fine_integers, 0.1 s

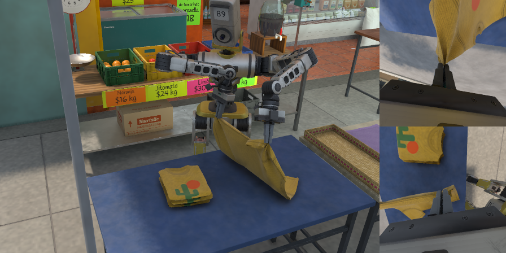R 344 -28 288, 14 -16 -98, -81 -59 -2, 3. L 636 164 338, 56 -3 -83, -21 96 -18, 3. Base. Camera 1924 -64 1091, -87 -6 -48, -7 100 2
34412,-2783,28821,27169,-13837,3097,300,63634,16357,33797,-3379,25265,-1504,274,0,0,0

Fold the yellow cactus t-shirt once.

34415,-2784,29062,27172,-13824,3096,0,63637,16362,34139,-3386,25264,-1510,260,12,1,-1
